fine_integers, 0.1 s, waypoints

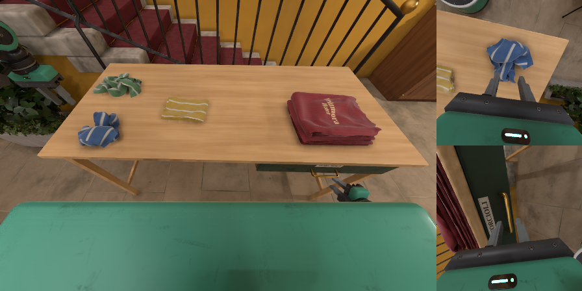R 324 -511 754, 81 -1 -58, -58 -1 -81, 30. L 542 563 1024, 0 0 -100, 1 100 0, 41. Base. Head 0 57. Camera 121 1 1383, 54 0 -84, 0 -100 0
32392,-51115,75382,-16632,16525,-8658,2962,54216,56335,102355,173,31394,-14,4082,0,0,0,16,10010

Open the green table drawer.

34100,-51086,74282,-16573,16618,-8695,2962,54417,56342,102347,175,31406,-10,4082,-2,2,-4,60,9837
